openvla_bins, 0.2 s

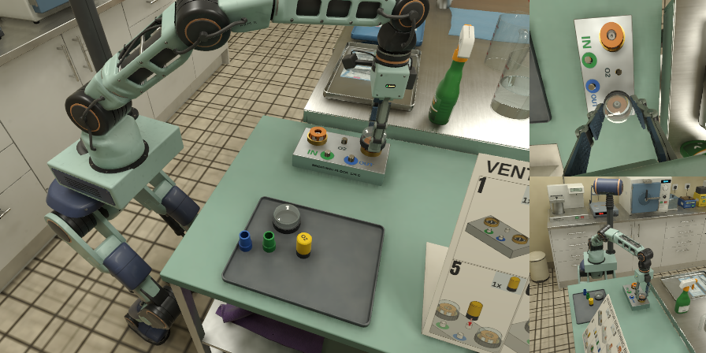R 253 -96 823, 3 72 69, 16 -69 71, 56. Base. Camera 1452, -3 -72 -69

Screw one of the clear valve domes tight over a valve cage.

128 131 130 128 128 128 100 128 128 128
